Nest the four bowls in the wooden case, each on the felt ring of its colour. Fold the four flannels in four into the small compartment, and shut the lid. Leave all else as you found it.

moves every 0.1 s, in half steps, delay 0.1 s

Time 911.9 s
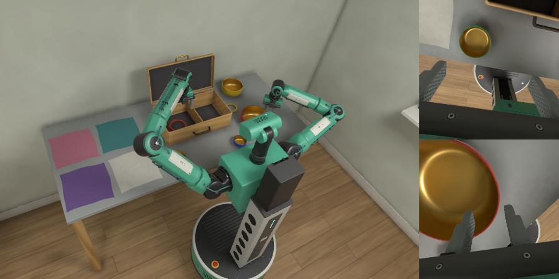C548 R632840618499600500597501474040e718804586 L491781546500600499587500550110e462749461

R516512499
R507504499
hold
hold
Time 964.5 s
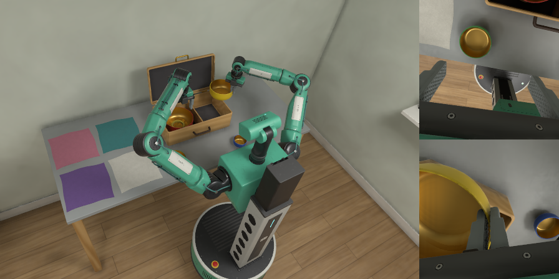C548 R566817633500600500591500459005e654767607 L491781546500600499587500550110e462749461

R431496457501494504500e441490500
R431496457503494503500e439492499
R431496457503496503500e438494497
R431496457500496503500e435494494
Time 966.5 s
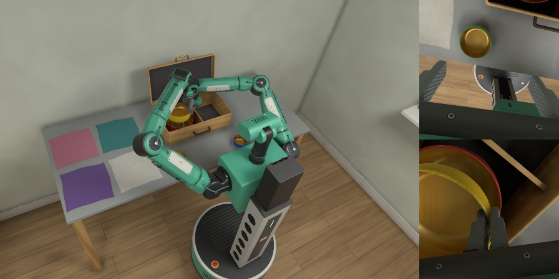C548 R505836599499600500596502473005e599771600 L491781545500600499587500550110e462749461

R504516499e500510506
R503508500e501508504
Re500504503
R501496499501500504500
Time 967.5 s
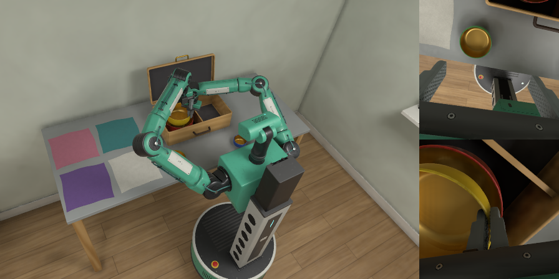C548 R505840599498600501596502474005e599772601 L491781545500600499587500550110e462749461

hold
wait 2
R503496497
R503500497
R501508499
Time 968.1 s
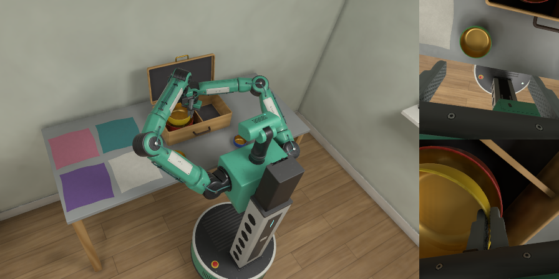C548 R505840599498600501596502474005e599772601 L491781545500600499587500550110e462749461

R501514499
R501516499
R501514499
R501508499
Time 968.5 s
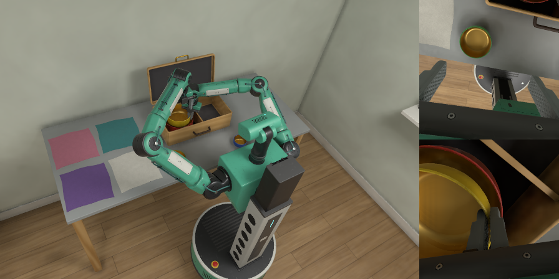C548 R505844599498600500596502474005e599774602 L491781545500600499587500550110e462749461

R501502499
hold
hold
hold
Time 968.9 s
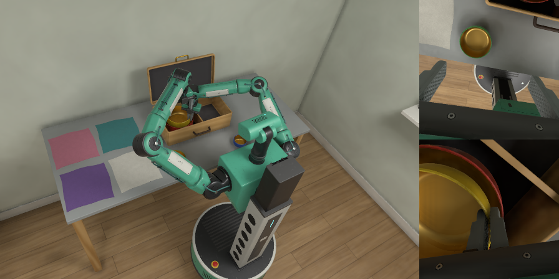C548 R505846599498600501596502474005e599775602 L491781545500600499587500550110e462749461

R503496500
R503498500
R501502499
R501504499
R501504499
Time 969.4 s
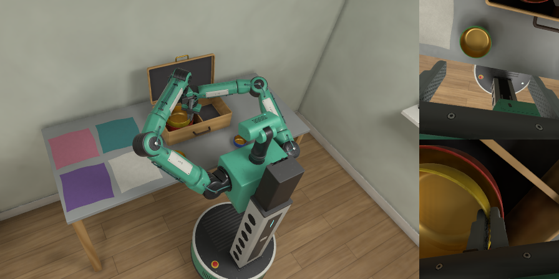C548 R505847599498600501596502474005e599775603 L491781545500600499587500550110e462749461

R503504500
R503504500
R501504499
R501506499
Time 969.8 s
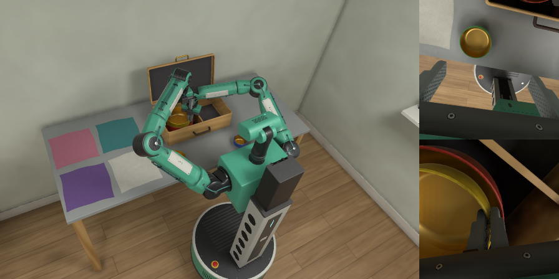C548 R505849599498600501596502473005e598776603 L491781545500600499587500550110e462749461

R501506499
R503504500
R503504500
R501504499
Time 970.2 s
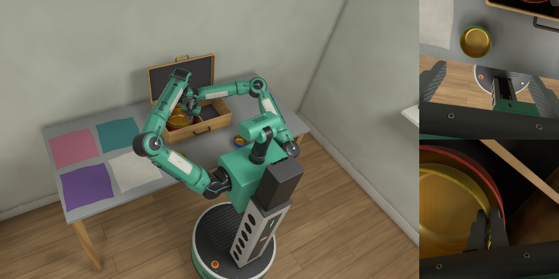C548 R505852599498600501596502474005e598777603 L491781545500600499587500550110e462749461

R501504499
R501504499
R503504500
R503494500
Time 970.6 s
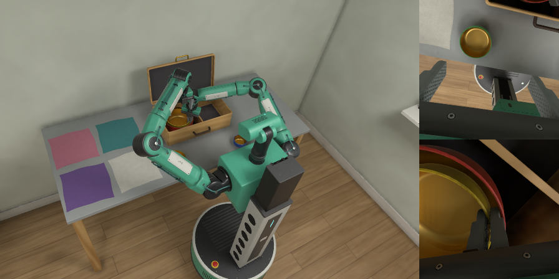C548 R505853599497600501596503474005e598778604 L491781545500600499587500550110e462749461

hold
hold
hold
hold
hold
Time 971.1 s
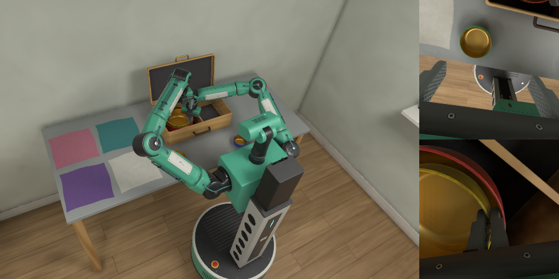C548 R505853599498600501596502474005e598778604 L491781545500600499587500550110e462749461

R501496499
R501498499
hold
R501500499499500501510
R501500499499500501505
hold
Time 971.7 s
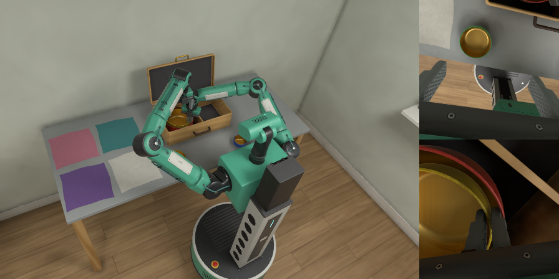C548 R505853599497600500596502473015e598778604 L491781545500600499587500550110e462749461

hold
hold
hold
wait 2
R503494500
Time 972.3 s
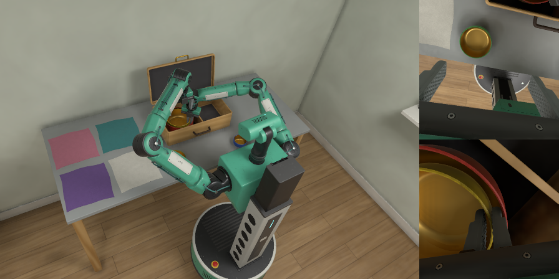C548 R505853599497600500596503474009e598778604 L491781545500600499587500550110e462749461

R503488500
R503480500
R504472499
R504460499
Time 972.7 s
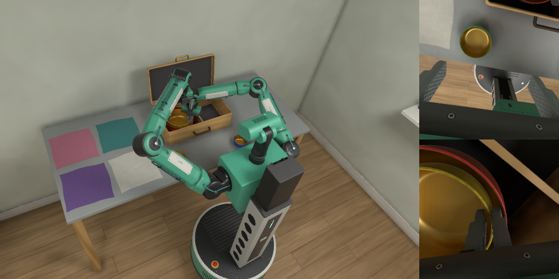C548 R505850599497600500596503473009e599777604 L491781545500600499587500550110e462749461

R504452499501500499503
R509444498
R513438496500498500510
R523430495499498499500e517470489
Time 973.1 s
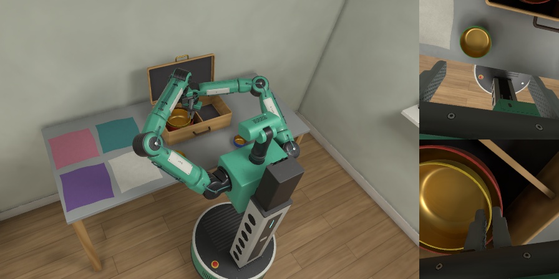C548 R506838599498600500597502474009e601772602 L491781545500600499587500550110e462749461

R536432492500500497513
R559448484
R580472481499500499500
R593488480
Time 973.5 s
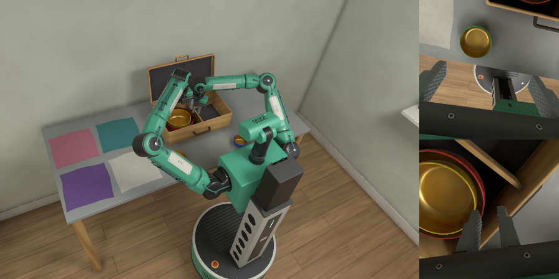C548 R518827596499600500597501474022e612765602 L491781545500600499587500550110e462749461

R596498477500500500504e583482514
R594500476e582484509
R594500476e583490508
R596500477e585496507
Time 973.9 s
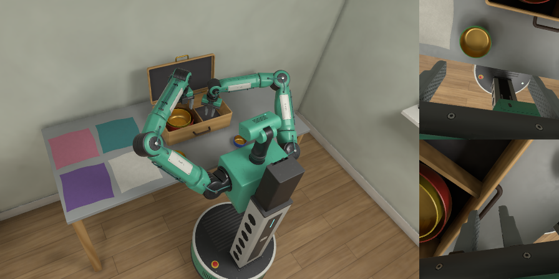C548 R538827591499600500597501474026e631761604 L491781545500600499587500550110e462749461

R596500477499500499505e585498504
R596500477e583502502
R594500479e585506498
R594500479e585510495
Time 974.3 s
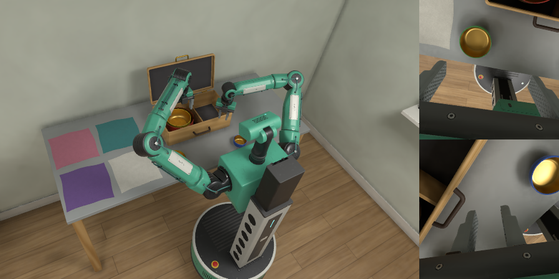C548 R556827587499600500597501474031e646761604 L491781545500600499587500550110e462749461

R596500477500500500504e585514492
R594506476e585516490
R589514476
R578526475
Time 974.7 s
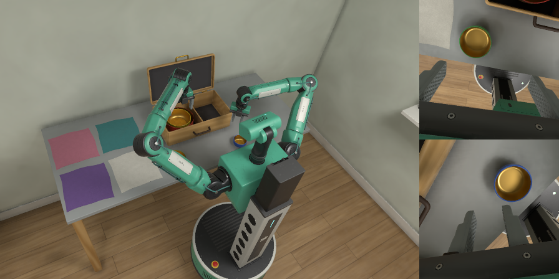C548 R579829581498600500597502474035e670765602 L491781545500600499587500550110e462749461

R568538476500500497500
R552546477
R538548479
R528544483e517518504
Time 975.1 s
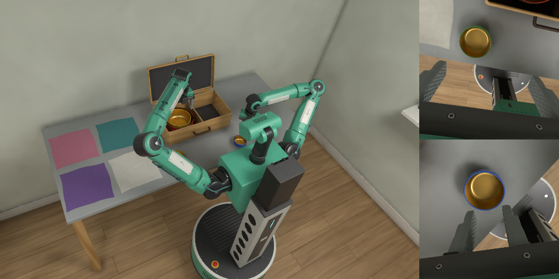C548 R591838576499600500597501474035e680771602 L491781546500600499587500550110e462749461

R523540484e513514502
R519532485e508512503
R515524489e507512505
R510516493e506508503
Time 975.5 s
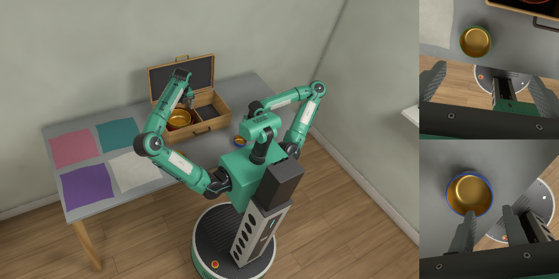C548 R595846574500600500597500474035e682774602 L491781546500600499587500550110e462749461

R506508495
R503502497
R501500499
hold
hold
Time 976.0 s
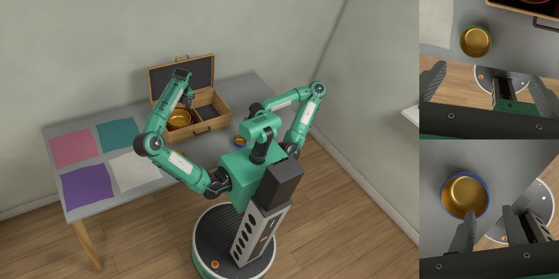C548 R596847573500600500597500474035e683774603 L491781546500600499587500550110e462749461

hold
hold
R500500497
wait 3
L497504500
L490510504500500500497
R499498499 L480520508
L471530513500500500496
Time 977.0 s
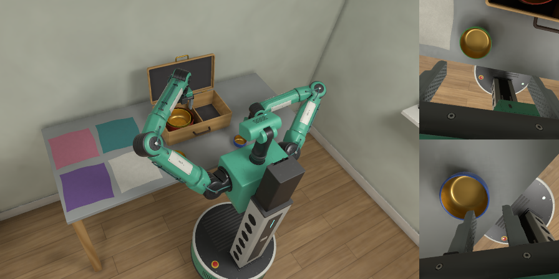C548 R596847573500600500597500474035e682774603 L489782546500600499587500550107e461750461

L461544517
L454552521501500501495e478522509
L447560525e478524512
L444564527500500500496e477528516
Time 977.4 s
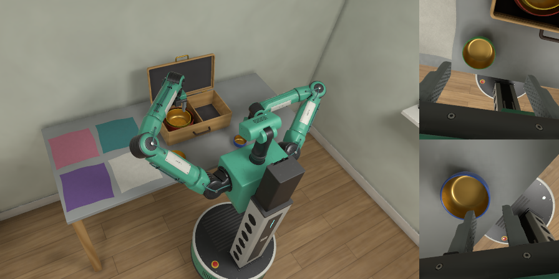C548 R596847573500600500597500474035e682774603 L482791550500600499587500550098e457754463

L442566529e477532519
L441564527501500501496e478532517
L442566526e478532517
L445568526503500500496e478530520
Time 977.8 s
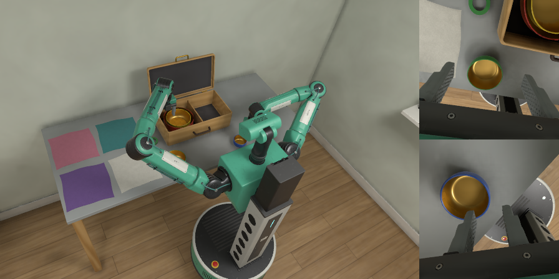C548 R596847573500600500597500474035e682774603 L467808557500600499587500550090e451762467

L449572525e472542523
L458578522500498500497e469554523
L465584518
L474584516501500501500
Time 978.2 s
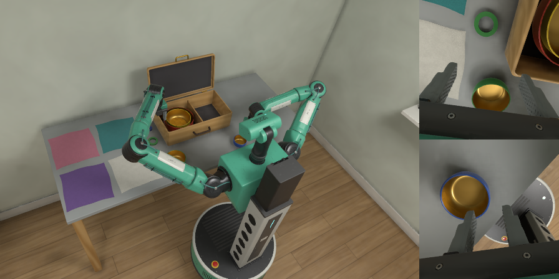C548 R596847573500600500597500474035e682774603 L458822562501600499587500550083e446770470

L483580511
L490576507501500501497e480546513
L496564504e482542513
L499550501
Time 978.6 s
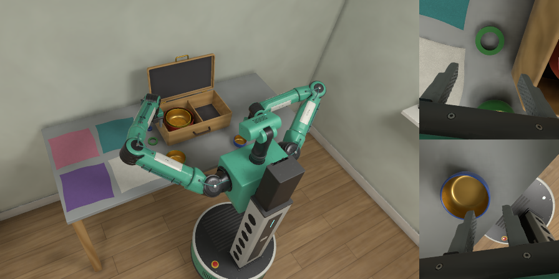C548 R596847573500600500597500474035e682774603 L453843565500600500587500550080e441781474

L501532501
L501518499
L501506499500500500500
hold
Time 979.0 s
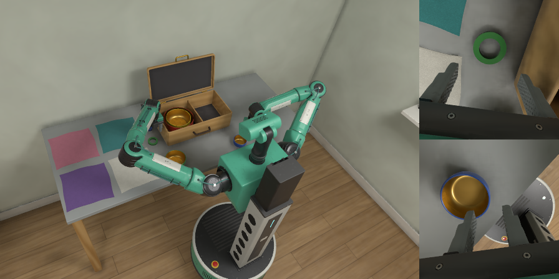C548 R596847573500600500597500474035e682774603 L453849566500600500587500550080e440783474

hold
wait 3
L503496497
hold
hold
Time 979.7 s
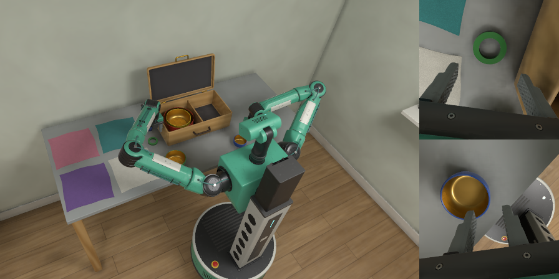C548 R596847573500600500597500474035e682774603 L453849565500600500587500550080e440783474

hold
L500502500
L500506500
L499512501
L500520503
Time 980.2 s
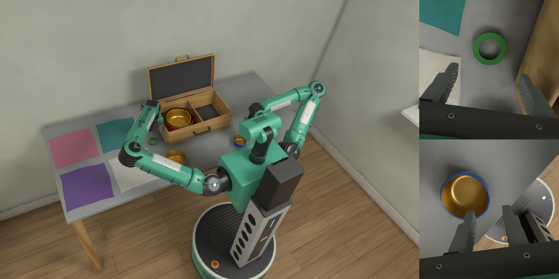C548 R596847573500600500597500474035e682774603 L453851566500600500587500550080e440784474

L498528504
L497534506500500500497
L497540506e499510514
L498542504
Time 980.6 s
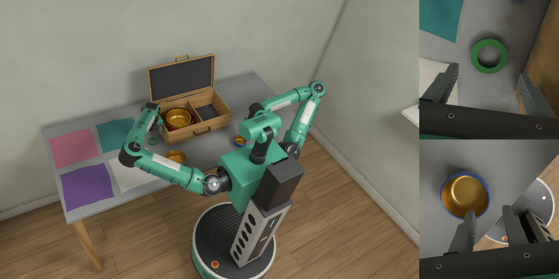C548 R596847573500600500597500474035e682774603 L452857567500600500587500550077e440786476

L500540503
L500538500
L500530500
L500524500
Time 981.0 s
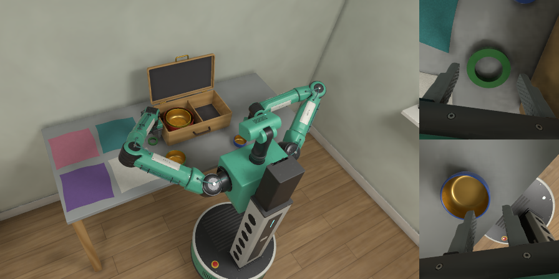C548 R596847573500600500597500474035e682774603 L451866568500600500587500550077e439789478

L501516499
L501508499
hold
hold
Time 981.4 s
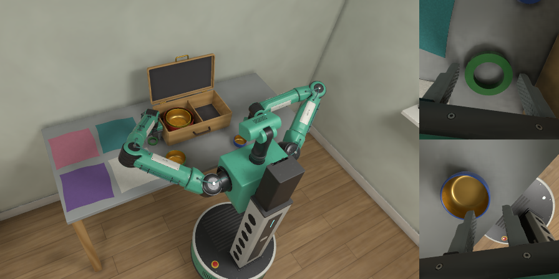C548 R596847573500600500597500474035e682774603 L451870568500600500587500550077e439791479

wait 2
L501500499
L501502499
L501504499
L500504497
L500502497
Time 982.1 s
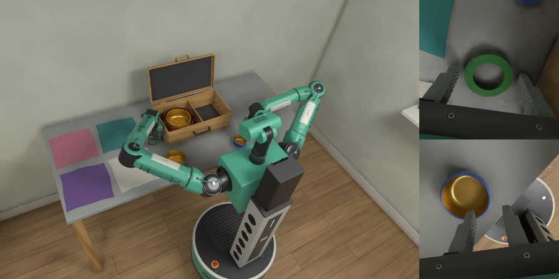C548 R596847573500600500597500474035e682774603 L451871568500600500587500550077e438791479

L501502499
L501504499
L501504499
L501498499
hold
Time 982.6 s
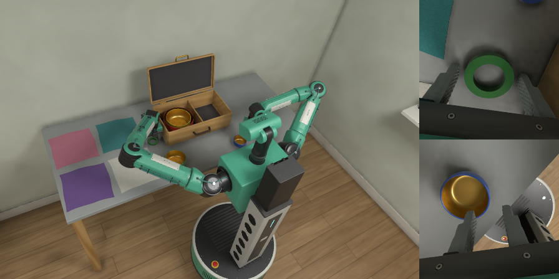C548 R596847573500600500597500474035e682774603 L451871568500600500587500550077e438792479

hold
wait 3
L501498499500500500497
hold
L501498499500500500497
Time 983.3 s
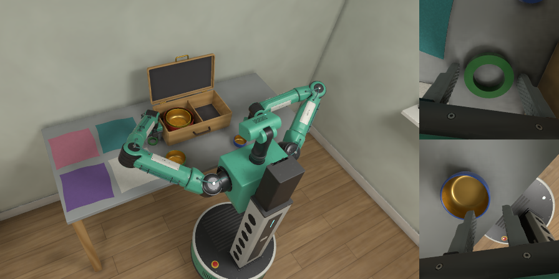C548 R596847573500600500597500474035e682774603 L451871568500600500587500550074e438792479

hold
L500498500500500500497
hold
L501498499500500500497
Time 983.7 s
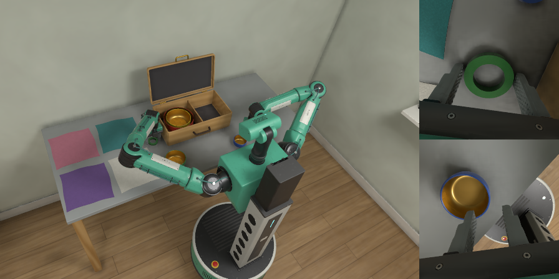C548 R596847573500600500597500474035e682774603 L451871568500600500587500550068e438792479

hold
L501498499501500501497
hold
L501498499500500500497
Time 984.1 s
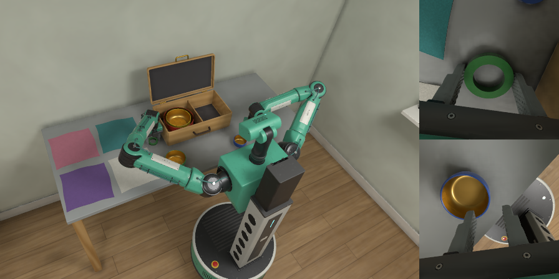C548 R596847573500600500597500474035e682774603 L451871568500600500587500550062e438792479

hold
L501498499500500500497
hold
L501498499500500500497
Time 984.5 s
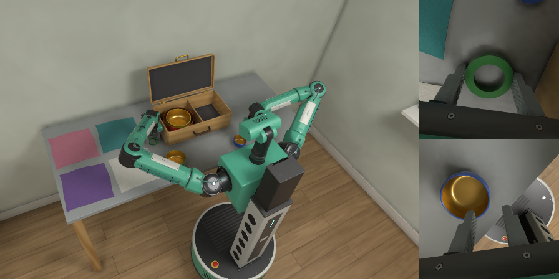C548 R596847573500600500597500474035e682774603 L451871568500600500587500550059e438792479

hold
L501498499500500500497
hold
L500500497500500500497
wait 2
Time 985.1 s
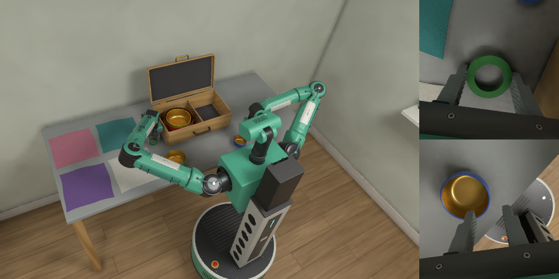C548 R596847573500600500597500474035e682774603 L451871568500600500587500550055e438792479

L501494499500500500497
L501488499
L501478499
L501468499500500500497
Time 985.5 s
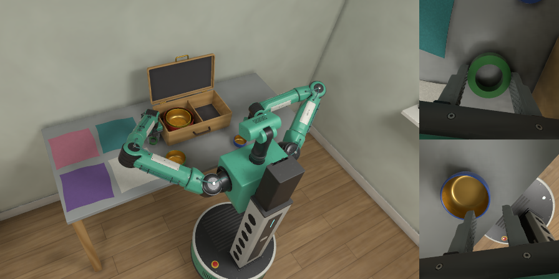C548 R596847573500600500597500474035e682774603 L451869568500600500587500550053e439791479

L501458499
L501448499
L501438499500500500497e507476496
L501430499e510470496
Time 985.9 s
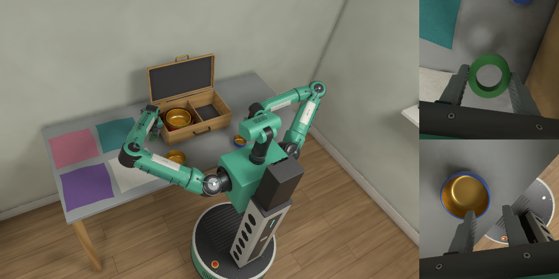C548 R596847573500600500597500474035e682774603 L451860568500600500587500550052e439789477

L501420499e510472496
L501416499e510472496
L506414500500500500497e511472500
L510416505e515470508
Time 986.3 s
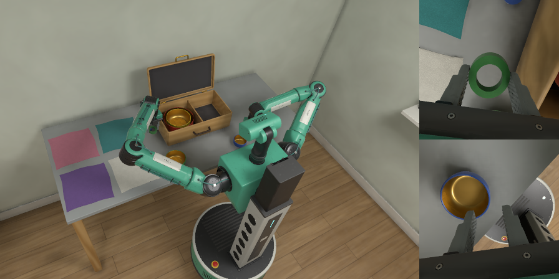C548 R596847573500600500597500474035e682774603 L452840568500600500587500550050e442781476

L523426519e519468523
L540438534e522468539
L553462546e525474553
L560482554e527482562
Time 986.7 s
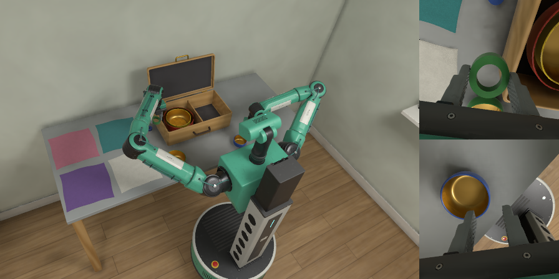C548 R596847573500600500597500474035e682774603 L457828573500600500587500550049e445776480

L564494555e528486564
L564496555e530488565
L564498555e533490565
L564500555e534494567
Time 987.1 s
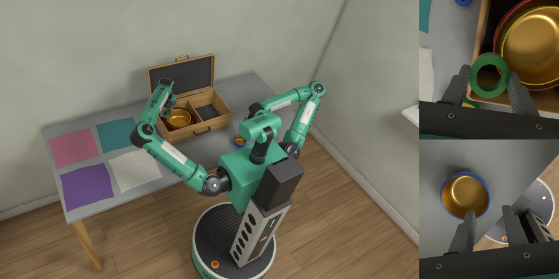C548 R596847573500600500597500474035e682774603 L473827587500600499586501550049e453771497

L563504557e535498565
L560510554e535500562
L549528542e526510552
L534544528501500499500e514518539
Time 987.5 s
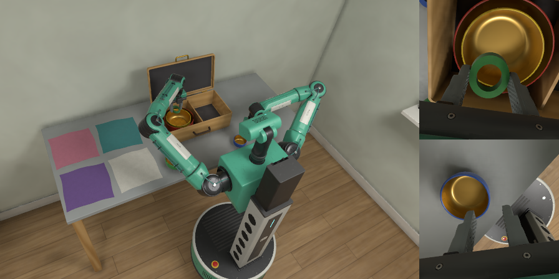C548 R596847573500600500597500474035e682774603 L485830599499600499586501550049e460771510

L519550515
L507548505
L501540499
L500532497
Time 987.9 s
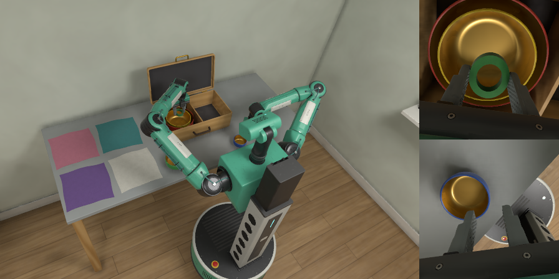C548 R596847573500600500597500474035e682774603 L488841601500600500587500550049e460775513

L499522499
L499512499
L500504497
hold
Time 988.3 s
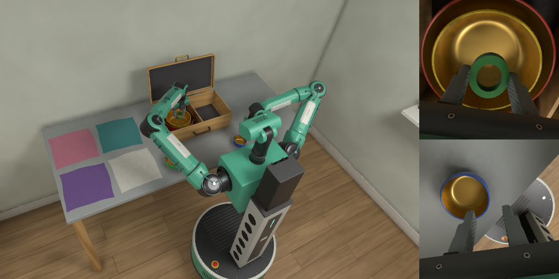C548 R596847573500600500597500474035e682774603 L488844602500600500587500550049e459777514

hold
hold
L500502497
L499508499
L499516499e503504506
